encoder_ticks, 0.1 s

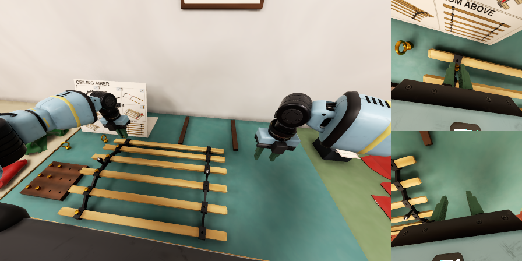R joints 115 43 -97 105 91 -85 61, 486 -201 157, 0 0 -100, 1 -100 0, 44. L joints 105 50 -97 62 93 -77 14, 587 446 72, 0 -2 -100, 3 -100 2, 11. Torso joints 445. Base. Head 8 44. Camera 173 11 562, 71 10 -69, 14 -99 0
3358,2537,947,3240,3087,1082,2745,44,3243,2613,946,2754,3105,1175,2208,11,445,0,0,2048,2139,2548

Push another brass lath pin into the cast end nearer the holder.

3357,2537,947,3240,3086,1083,2744,44,3242,2607,938,2746,3109,1185,2206,0,446,0,0,2048,2141,2547
